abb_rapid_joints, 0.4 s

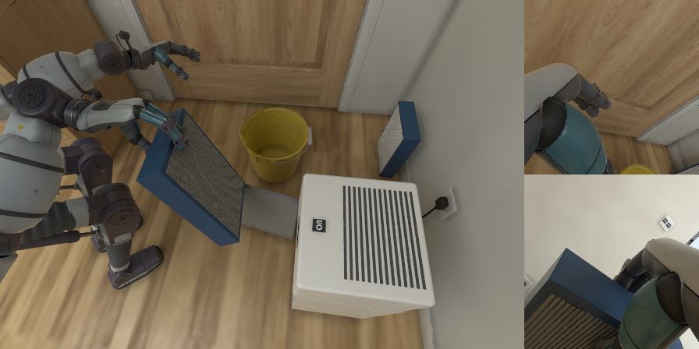R joints 2 12 -40 144 -94 -91 56, 351 -217 687, 29 -63 -72, 61 -46 65, 58, tips 22 20 154, 29 96 154, 6 100 154. L joints 11 13 -1 119 12 -30 81, 593 202 523, 59 -68 -44, -68 -71 17, 119, tips 21 13 152, 30 -130 154, 6 -130 154. Torso joints 262. Camera 317 -631 1172, 27 42 -87, 79 -61 -4
T_ROB_R: MoveAbsJ [2.0,12.3,-40.2,144.1,-93.7,-91.1,55.8], vmax, fine, tool0;
T_ROB_R: g_MoveTo 58.3;
T_ROB_R: Set_thumb [22.2,19.7,153.6];
T_ROB_R: Set_index [29.4,96.5,154.3];
T_ROB_R: Set_middle [6.2,100.3,154.4];
T_ROB_L: MoveAbsJ [11.3,13.0,-0.6,119.4,12.0,-29.8,81.2], vmax, fine, tool0;
T_ROB_L: g_MoveTo 119.0;
T_ROB_L: Set_thumb [21.4,13.5,151.9];
T_ROB_L: Set_index [29.9,-129.6,153.6];
T_ROB_L: Set_middle [5.8,-130.1,154.5];
Set_torso [262.3];

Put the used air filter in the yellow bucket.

T_ROB_R: MoveAbsJ [15.2,5.8,-49.4,140.7,-97.7,-93.8,43.2], vmax, fine, tool0;
T_ROB_R: g_MoveTo 43.4;
T_ROB_R: Set_thumb [22.3,46.7,148.6];
T_ROB_R: Set_index [29.2,82.9,152.0];
T_ROB_R: Set_middle [6.3,91.6,153.0];
T_ROB_L: MoveAbsJ [11.3,12.7,-0.3,119.5,11.8,-30.0,81.3], vmax, fine, tool0;
